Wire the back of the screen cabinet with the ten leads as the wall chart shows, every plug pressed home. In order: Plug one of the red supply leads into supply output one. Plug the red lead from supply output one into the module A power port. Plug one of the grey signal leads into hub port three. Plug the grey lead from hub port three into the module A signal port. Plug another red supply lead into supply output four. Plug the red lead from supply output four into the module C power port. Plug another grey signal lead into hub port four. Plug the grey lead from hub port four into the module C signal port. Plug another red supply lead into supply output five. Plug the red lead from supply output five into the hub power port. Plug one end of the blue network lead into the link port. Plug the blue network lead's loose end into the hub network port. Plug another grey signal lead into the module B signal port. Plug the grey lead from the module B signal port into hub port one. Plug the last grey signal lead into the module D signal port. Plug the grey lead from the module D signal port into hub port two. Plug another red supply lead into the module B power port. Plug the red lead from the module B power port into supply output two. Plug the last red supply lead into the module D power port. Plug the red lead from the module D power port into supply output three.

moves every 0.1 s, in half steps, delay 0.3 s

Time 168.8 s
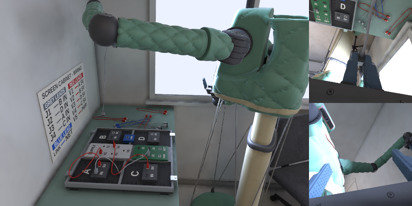C524 R601618613460414469421514560110e746634623 L445556582543590498505499600011e460521463

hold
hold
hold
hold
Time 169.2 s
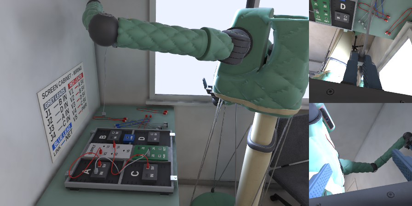C524 R601618613460414469421514560110e746634623 L445556582543590498505499600011e460521463

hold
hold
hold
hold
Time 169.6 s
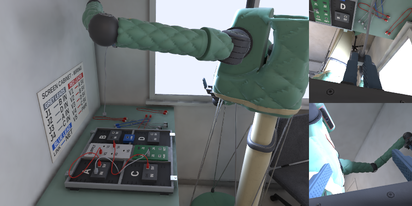C524 R601618613460414469421514560110e746634623 L445556582543590498505499600011e460521463

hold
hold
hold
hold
